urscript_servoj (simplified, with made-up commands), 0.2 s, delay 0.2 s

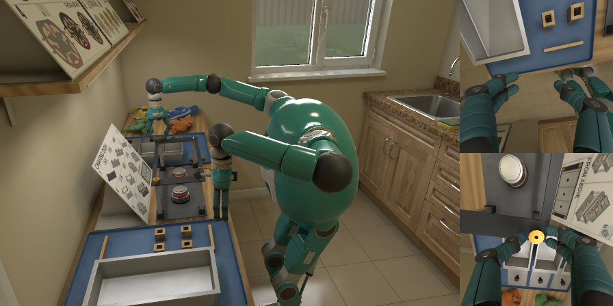R joints 100 62 -76 69 -80 95 -162, 574 -295 187, 1 1 -100, 98 20 1, 30, tips 0 -24 146, 12 23 147, -12 23 147. L joints 86 98 -60 122 -72 93 -58, 360 342 199, 1 1 -100, -25 -97 -1, 57, tips 0 38 145, 12 -37 147, -12 -37 147. Torso joints 473. Base. Camera 456 1148 775, -13 -89 -43, -99 15 -1
right: servoj([1.7496, 1.0745, -1.3240, 1.2009, -1.3957, 1.6499, -2.8275])
right: rq_move(195)
right: set_thumb([0.000, -0.024, 0.146])
right: set_index([0.012, 0.023, 0.147])
right: set_middle([-0.012, 0.023, 0.147])
left: servoj([1.5013, 1.7085, -1.0401, 2.1226, -1.2557, 1.6285, -1.0138])
left: rq_move(139)
left: set_thumb([0.000, 0.038, 0.145])
left: set_index([0.012, -0.037, 0.147])
left: set_middle([-0.012, -0.037, 0.147])
set_torso([0.473])
set_base([0.000, 0.000, 0.0000])

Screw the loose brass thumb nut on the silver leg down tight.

right: servoj([1.7471, 1.0733, -1.3215, 1.1980, -1.3955, 1.6510, -2.8750])
right: set_middle([-0.012, 0.022, 0.147])
left: set_index([0.012, -0.038, 0.147])
set_base([0.000, 0.000, 0.0002])
